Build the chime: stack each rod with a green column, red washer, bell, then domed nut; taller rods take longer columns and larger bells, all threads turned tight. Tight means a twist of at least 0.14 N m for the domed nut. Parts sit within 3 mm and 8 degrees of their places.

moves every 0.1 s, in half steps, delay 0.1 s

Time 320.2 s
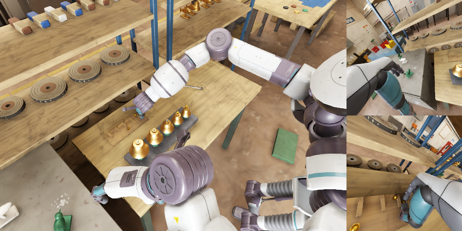C551 R461747455500600500485500599000t524542633i527569636m509555593e558637467 L478642297500600500599500490119t521514652i530370654m506370654e541645202

Rm500500496
Rt501505499i501496498
Rm500500497
hold
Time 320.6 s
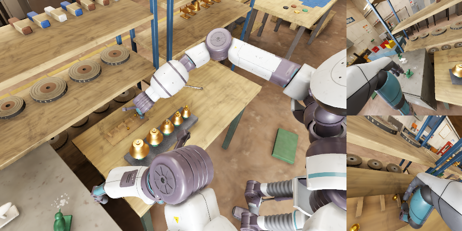C551 R461747455500600500485500599000t524542633i528569636m509555589e558637467 L478642297500600500599500490119t521514652i530370654m506370654e542645202

hold
R500496500
R500486500
R500466500m500500498
R500448498e509460504
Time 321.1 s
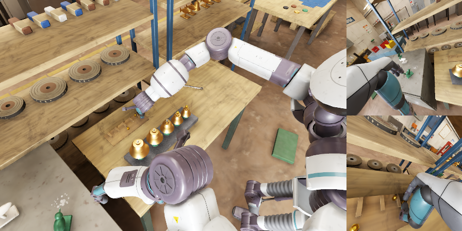C551 R461746455500600500485500599000t524542633i528569636m509555588e558636467 L477642297500600500599500490119t521514652i530370654m506370654e541646202

R503422495500496500500t501506497i501495497m500500497
R508404490500490500500i501494497
R518396484500484500500
R528398476500476500500t501508497i501493497m500500498
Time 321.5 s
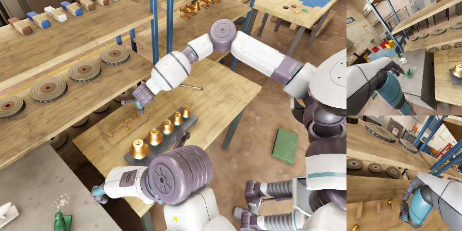C551 R462730454500600500482500598000t524542633i528569636m509555585e562626470 L477642297500600500599500490119t521514652i530370654m506370654e541646202

R541408464500464498500
R554424453498454498500t501509496i501492496m500500497
R559450446498448498500i501491495e561452540
R557474447498448500500t501510496i502490495m500501497e555466537
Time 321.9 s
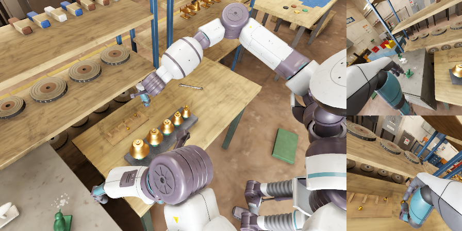C551 R470711447500600500458500591000t524542634i527569636m509555583e572613477 L477642297500600500599500490119t521514652i530370654m506370654e541646202

R545492457498458500500
R532500468498468500500
R532506466498468500500
R542508460498462500500
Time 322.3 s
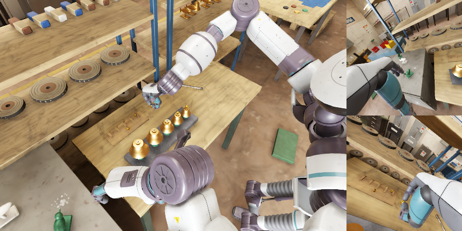C551 R479707437500600500432500573000t524542634i528569637m509556580e581608483 L478642297500600500599500490119t521514652i530370654m506370654e542645202

R557508449498452500500
R564506443498444500500e544500530
R561506446500446500500e539498525
R549508456498456500500e534498522
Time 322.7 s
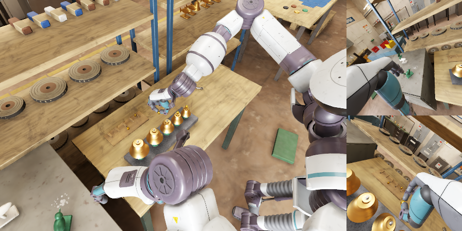C551 R490709427500600500412500547000t524542634i528569637m509556580e589608489 L477642297500600500599500490119t521514652i530370654m506370654e541646202

R532506468498470500500e523500515
R516504483498482500500e512506509
R506502491
R503500497
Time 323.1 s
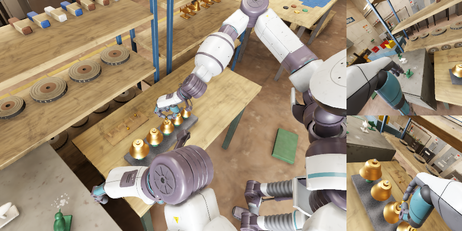C551 R498710420499600501403499524000t524542634i528569637m509556580e594608492 L477642297500600500599500490119t521514652i530370654m506370654e541646202

R502500498498498498500
hold
hold
hold
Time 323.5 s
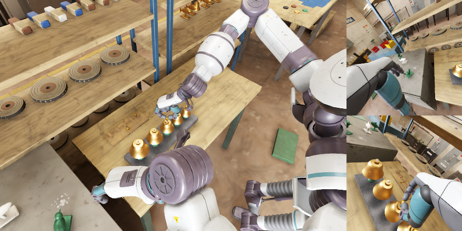C551 R498710419500600500403500522000t524542634i528569637m509556580e594608492 L477642297500600500599500490119t521514652i530370654m506370654e541646202

hold
R500500502
R499502504
hold
R500504502
R500506502
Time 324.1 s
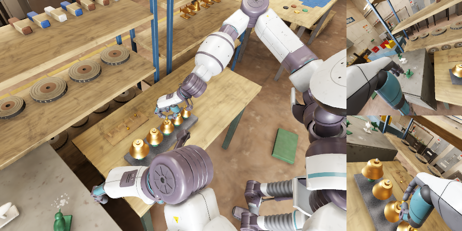C551 R498710420501600500403501522000t524542634i528569637m509556580e595608492 L477642297500600500599500490119t521514652i530370654m506370654e541646202

R500508500
R500510500
R500512500
R500510500
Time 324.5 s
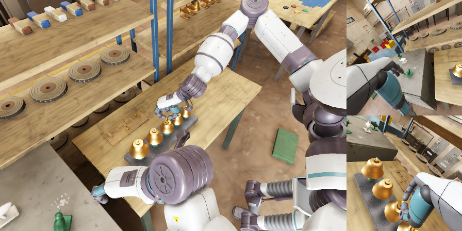C551 R498712420500600500403500522000t524542634i528569637m509556580e594609492 L477642297500600500599500490119t521514652i530370654m506370654e541646202

R500498500t502512494i501490494m500500499
hold
hold
hold
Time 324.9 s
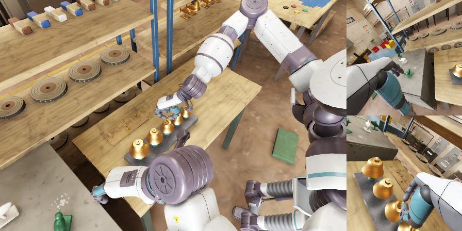C551 R498712420501600500403501522000t524541634i527568636m509556579e594609493 L477642297500600500599500490119t521514652i530370654m506370654e541646202

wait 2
R500500500500502500500
R500500500500510502500
R500500498500520502500t502511495i502491495
R502502498500538500500t502508496i501494497m500500499
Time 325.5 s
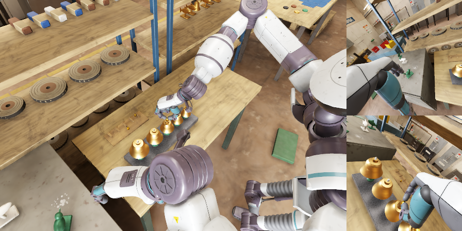C551 R498712420500600500404500527000t524542634i527568636m509556579e594610492 L478642297500600500599500490119t521514652i530370654m506370654e541646202

R503502497500556498500t502507496i501495497e451494464
R503502497500580498500t502508496i501494497
R505504495502598498500t502509496i502493496e413494429
R504504493502608498500t502510496i502492496
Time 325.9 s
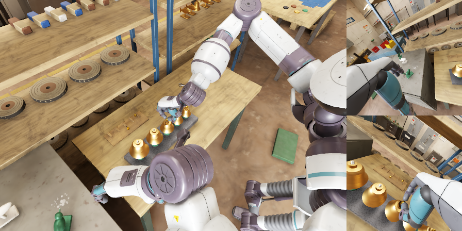C551 R499712420500600499427501568000t524542634i527568636m509556578e585609486 L478642297500600500599500490119t521514652i530370654m506370654e541646202

R504504493502610498500t502511495i502491495
R502504492502610498500i501490495e424518430
R499504494503608497500t502511494i501489494
R499504494503608497500e444516440
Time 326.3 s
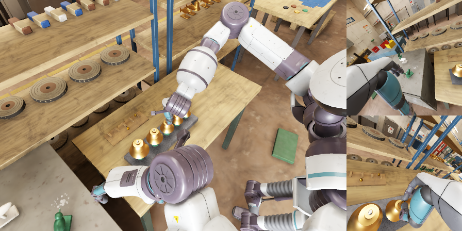C551 R500712419499600499497501600000t524542634i528569637m509556578e569612473 L478642297500600500599500490119t521514652i530370654m506370654e541646202

R499504494501608496500e455504445
R497504493501610496500
R497504495500610498500e476530480
R497504495500608498500
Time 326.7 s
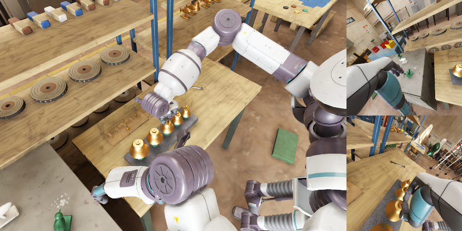C551 R500712418500600499570500572000t525543633i527569637m509556578e560615463 L478642297500600500599500490119t521514652i530370654m506370654e541645202

R497504497500608498500e498530510
R497504497498608498500
R494504499498610500500
R496504499498610500500t500510496
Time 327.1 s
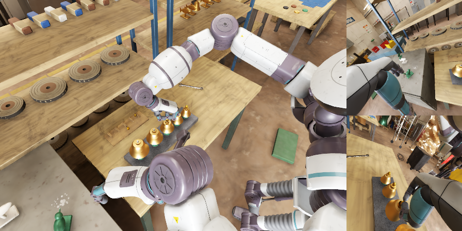C551 R499712417500600500600500502000t525543633i527569637m509556578e559621464 L477642297500600500599500490119t521514652i530370654m506370654e542645202

R496504501498610500500
R496504501498610500500
R495504503498610502500
R497504503498610502500
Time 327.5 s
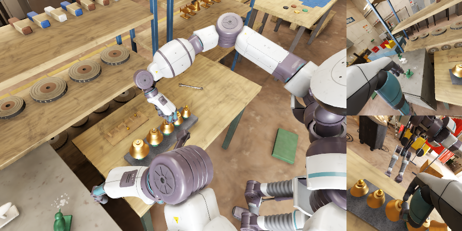C551 R498713417500600501571500429000t524543633i527569637m509556578e567624476 L477642297500600500599500490119t521514652i530370654m506370654e542645201

R497504503498610502500e583484570
R499504504496610501500
R499504504496608501500e583458549
R501504504498604502500
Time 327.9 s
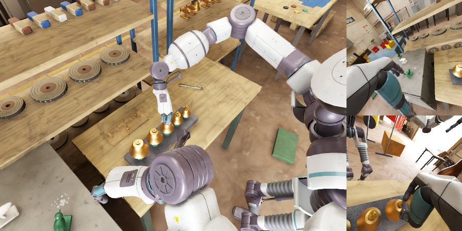C551 R497713418500600500499500400000t524543633i527569637m509556578e584621489 L478642297500600500599500490119t521514652i530370654m506370654e542645201

R502504502500598502500
R502504502497584503500
R502504500497564503500
R502504500498540502500
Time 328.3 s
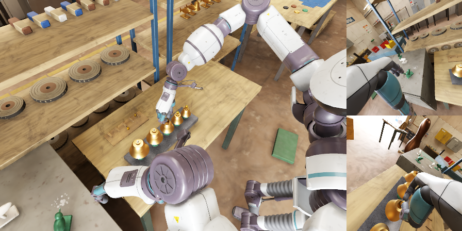C551 R497712419499600500438499421000t524543633i527569637m509556578e594604490 L478642297500600500599500490119t521514652i530370654m506370654e541646202

R502504498
hold
hold
R502506498t502509496i502490494
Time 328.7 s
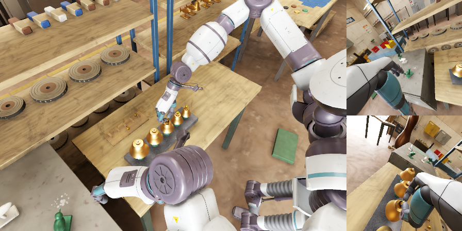C551 R497712419499600499429499429000t523543633i527569637m509556578e595595486 L477642297500600500599500490119t521514652i530370654m506370654e541646202

R502506498502498500500t501504498i501495497e499508504
R504508499502494500500t500499500i500501500e502516511
R505510497500488500500e502528517
R505510497500470500500t500499500i500501500
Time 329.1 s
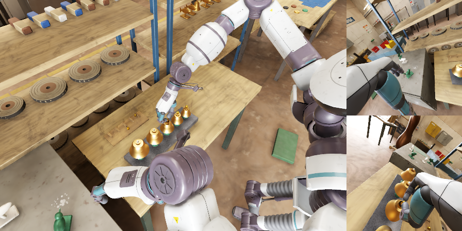C551 R497712419499600500432499427000t523543633i527569637m509556578e595596487 L477642297500600500599500490119t521514652i530370654m506370654e541646202

R502510498500450500500t501498501i500501500
R502510502498426500500t501497501i500502500
R500510502498408500500t501493502i499506500m500499502
R500508502498398498500t501488502i499511499m500499507
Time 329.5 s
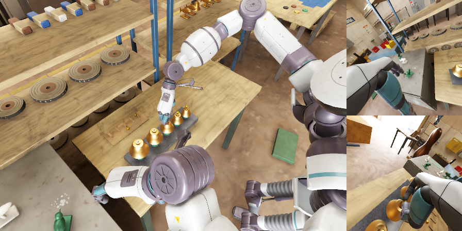C551 R498713418499600500467500406000t524543632i527572637m509556578e594613494 L478642297500600500599500490119t521514652i530370654m506370654e542646202

R498506498500392498500t501488502i499509498
R499502496500390498500t500497500i499505499m500500507e411534441
R501502496500390498500t500502500m500500507
R501500496500390498500t500504500i500499500m500500507
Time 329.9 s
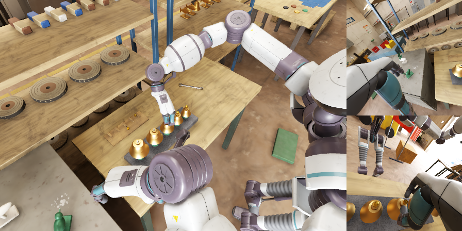C551 R498714418499600499543500410015t524532634i526581635m509554586e580626488 L477642297500600500599500490119t521514652i530370654m506370654e541646202

R500500498502390498500t500503500e419502422
R500500498502388498500
R500500498502388498500m500500501
R502504498504390499500e454482440
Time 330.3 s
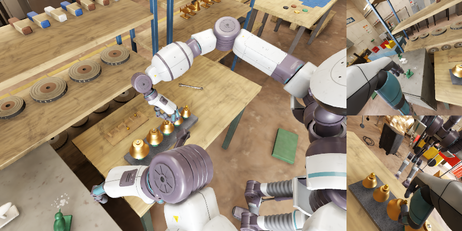C551 R499714418499600497595500468011t524536634i526580635m509554592e565628474 L477642297500600500599500490119t521514652i530370654m506370654e541645202

R500500498504390499500
R500498498504390499500e476446452
R500498498504390501500e488434460
R502498500504388501500
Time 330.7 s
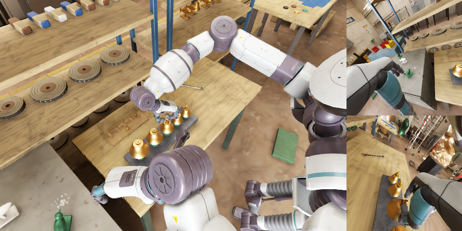C551 R499714418500600498589501545011t524536634i526580635m509554593e558623464 L477642297500600500599500490119t521514652i530370654m506370654e541646202

R504502501502388500500e514458501
R500500502500390500500
R502500502502390500500
R502500502502390502500
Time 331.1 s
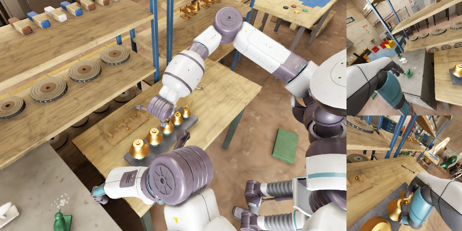C551 R499714418502600499529500596011t524536634i526580635m509554593e560613463 L477642297500600500599500490119t521514652i530370654m506370654e541646202

R502498500500390502500
R502498500498390502500
R500498500498388502500
R500500502498388502500
